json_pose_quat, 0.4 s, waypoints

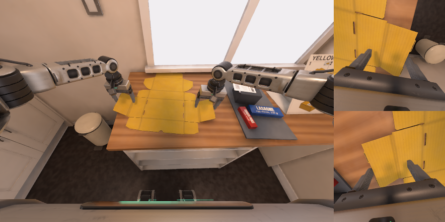R 505 -209 853, 0 4 -100, 10 99 4, 91. L 551 236 853, 0 -4 -100, 10 99 -4, 91. Base. Head 0 52. Camera 115 0 1307, 62 0 -79, 0 -100 0
{"right": {"position": [0.505, -0.209, 0.853], "rotation": [0.001, 0.052, 0.999, 0.018], "gripper": 0.091}, "left": {"position": [0.551, 0.236, 0.853], "rotation": [0.000, -0.049, -0.999, 0.020], "gripper": 0.091}, "base": [0.000, 0.000, 0.000], "head": [-0.001, 0.907]}

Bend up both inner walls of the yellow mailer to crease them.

{"right": {"position": [0.504, -0.216, 0.859], "rotation": [0.000, 0.050, 0.998, 0.033], "gripper": 0.090}, "left": {"position": [0.552, 0.243, 0.858], "rotation": [0.003, -0.050, -0.998, 0.037], "gripper": 0.090}}
